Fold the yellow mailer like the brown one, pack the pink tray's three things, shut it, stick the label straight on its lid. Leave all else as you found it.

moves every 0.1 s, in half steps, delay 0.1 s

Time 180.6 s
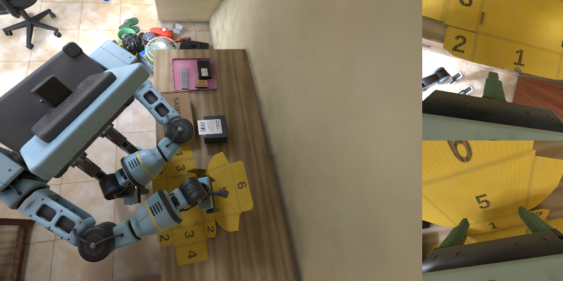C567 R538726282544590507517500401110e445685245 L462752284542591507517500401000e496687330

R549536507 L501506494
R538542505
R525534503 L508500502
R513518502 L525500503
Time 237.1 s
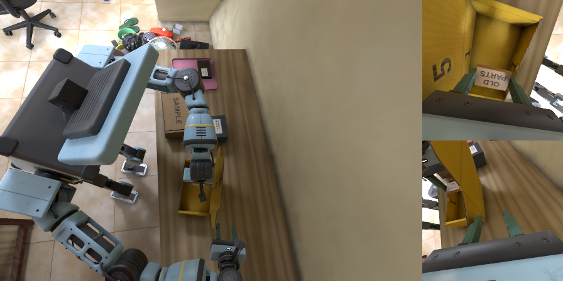C567 R543716251508568573600499490047e463692219 L515729287500600501400500507069e501665362

L498500416e466526417
L500502455
hold
hold
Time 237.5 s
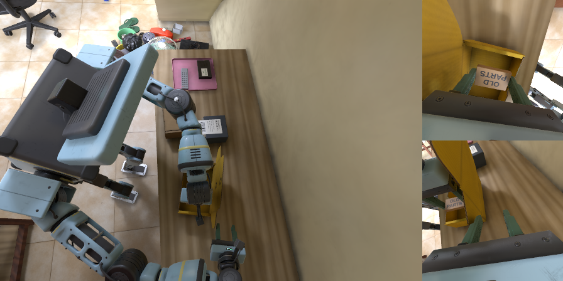C567 R543716251508568573600499490047e463692219 L514729275500600500400500508069e496669350

R500500500
hold
hold
L504524499
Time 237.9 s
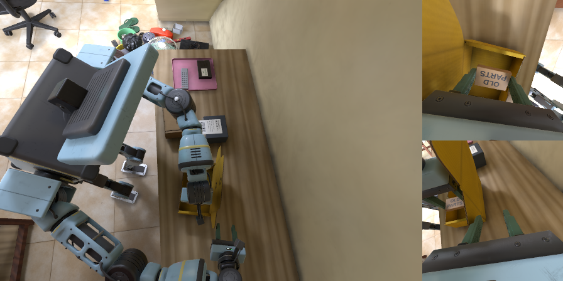C567 R543716251508568573600499490047e463692219 L514729275501600500400501508069e496669351

L508552500e501522494
L506576501
L504584499
L500578500
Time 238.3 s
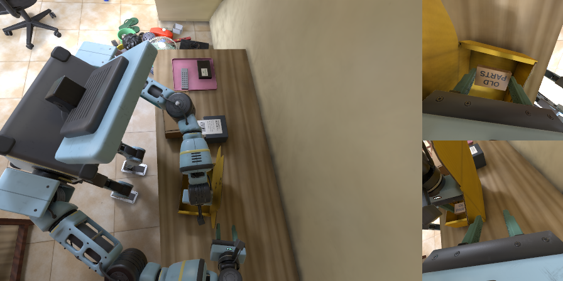C567 R543716251508568573600499490047e463691219 L515744276500600500400500508069e497677349

L502552500
L502534500
L500522500500500500512
L500510500
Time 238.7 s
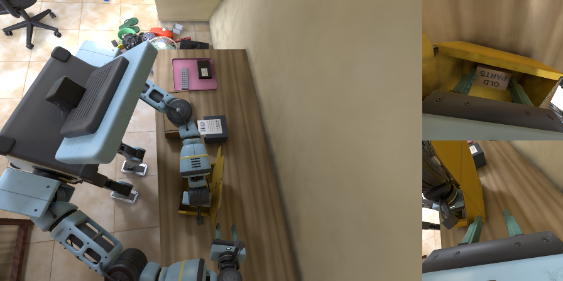C567 R543716251508568573600499490047e463691219 L516753275500600500400500508074e496682349

hold
hold
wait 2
L498472500
L496438501e503458505
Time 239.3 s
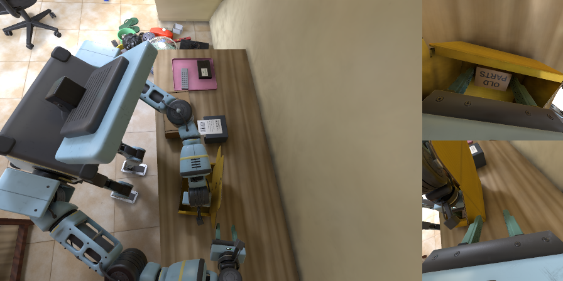C567 R543716251508568573600499490047e463691219 L515751275500600500400500508081e496681349

L495406503e503436512
L495394513
L497412552500498500500
L502440594500496500507
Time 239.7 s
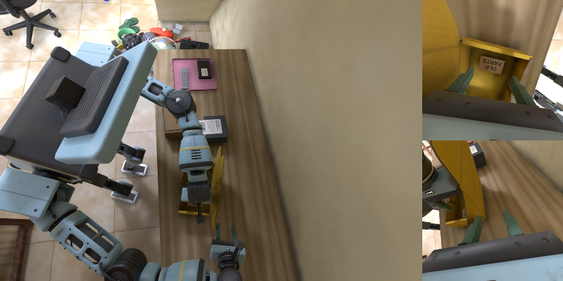C567 R543716251508568573600499490047e463691219 L514731280501600500400501508081e499668356

L508472621500496502500e538466621
L508494633500496502500e530474631
L508504640502496502500e521484635
L509504637502494500500e509490635
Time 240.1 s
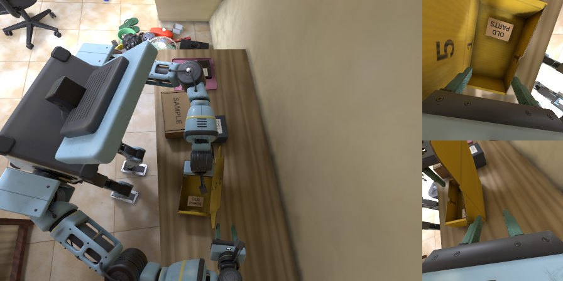C567 R543715251508568573600499490047e463690219 L516727308501600500400501505088e506662384

L509506637500494500500e498496633
L509506637500496502500e488500632
L508506640502496502500e477506632
L507504638502494502500e466506628
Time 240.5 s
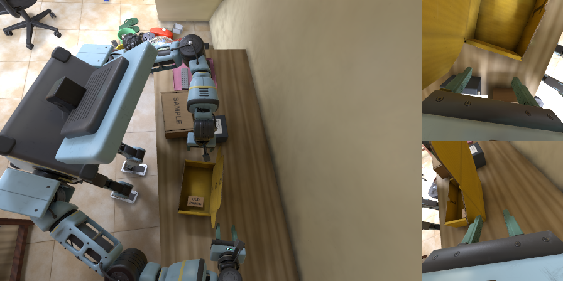C567 R543716251508568573600499490047e463691219 L518728338501600500400501501088e503662413

L507504638e456512626
L505504636500496500500e446514618
L505506636500494500500e438518610
L505504634e430522603
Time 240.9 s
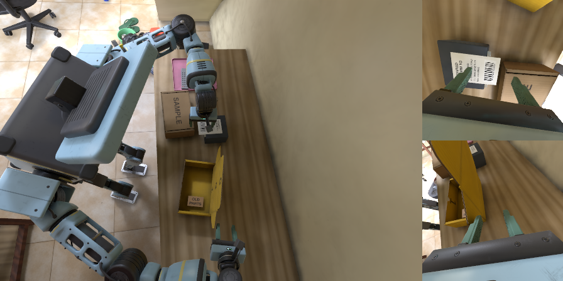C567 R543716251508568573600499490047e463691219 L520729367501600499400501497088e492665439

L503504636502496502500e423524597
L505504634502494500500e420528585
L505504634500494500500e416530576
L505504636500496500500
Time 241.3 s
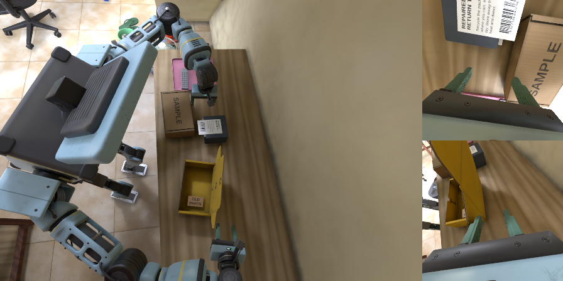C567 R543715251508568573600499490047e463691219 L521729397501600499400501493088e474671459

L505504634502496502500
L505502636502494500500
L505504636502494500500
L505504634
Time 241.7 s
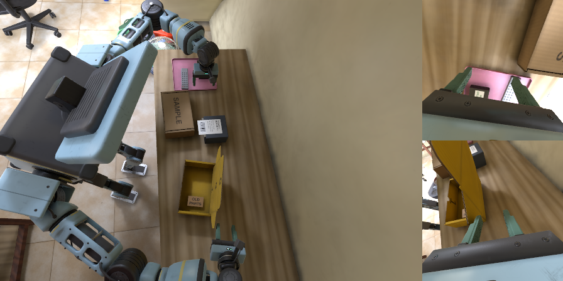C567 R543716251508568573600499490047e463691219 L521730427501600500401500490088e456678469

L505504636500496500500
L504502632500494500500
L503502610
L503502581502498500500
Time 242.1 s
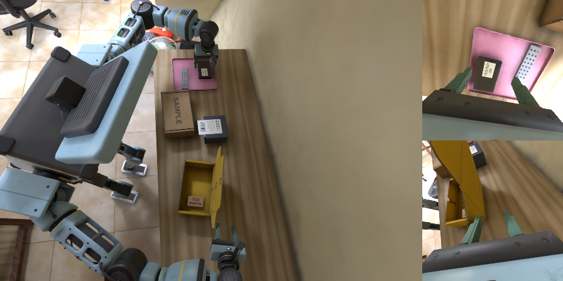C567 R543716251508568573600499490047e463691219 L522731454500600499401500487088e447681472

L503502542502498500500
L503500512
hold
hold
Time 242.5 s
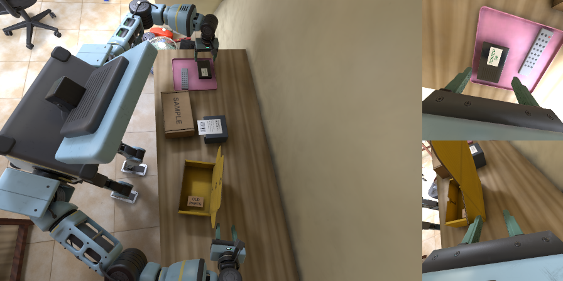C567 R543716251508568573600499490047e463691219 L522731460500600500401500486088e446681473

L504538499500502500500
L504574499500504500500
L502584500500504500500
L502572500
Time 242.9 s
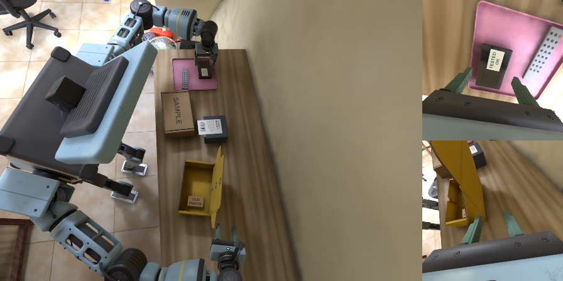C567 R543716251508568573600499490047e463691219 L523743460500600500401500488088e447682472

L500552500
L500530500500500500482
L500512498
hold
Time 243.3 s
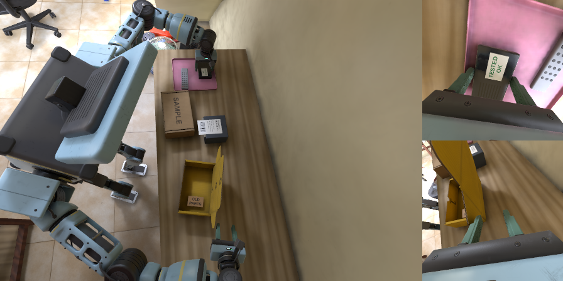C567 R543716251508568573600499490047e463691219 L523751460500600500401500488075e448682472

L500500500
L500496500
L500472500
L500440500
L500410498
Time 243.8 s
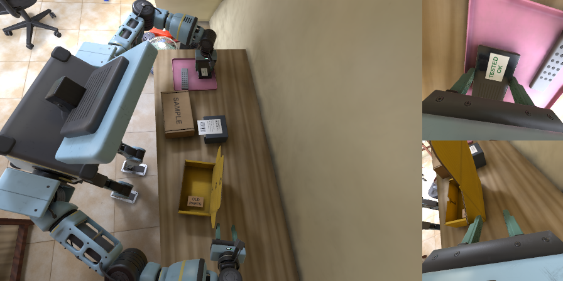C567 R543716251508568573600499490047e463691219 L523747460500600500401500488075e447682472

L500396492
L499410457500502500500
L497434419500504500500
L497466390500504500500
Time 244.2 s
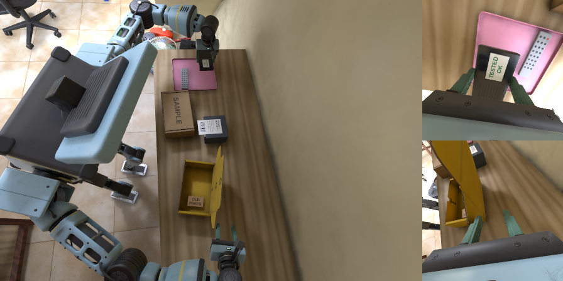C567 R543716251508568573600499490047e463691219 L523728453501600500401501489075e449680472

L497492374500504500500
L496504368500504500500
Re500500500 L494504368500506500500e558478475
L494504370498506502500
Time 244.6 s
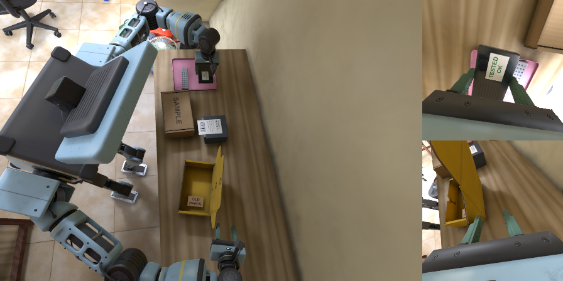C567 R543716251508568573600499490047e463691219 L522726426501600501400501492075e459677468

L496500370498504500500
L495504366498504500500
L496502370500506500500e581474439
L496502368500506500500e583472429
